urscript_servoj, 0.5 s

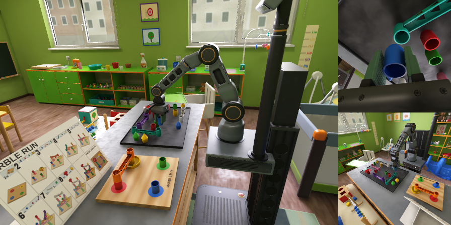R joints 2 19 113 0 48 -72, 472 -13 121, 0 0 -100, 94 -33 0, 33. Torso joints 444. Base. Camera 145 996 624, 24 -89 -40, -97 -24 -4
servoj([0.0308, 0.3350, 1.9675, -0.0062, 0.8386, -1.2564])
rq_move(166)
set_torso([0.444])
set_base([0.000, 0.000, 0.0000])

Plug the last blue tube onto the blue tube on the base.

servoj([-0.2807, 0.2948, 2.0255, 0.0087, 0.8164, -0.9078])
rq_move(254)
set_base([0.000, 0.000, 0.0002])
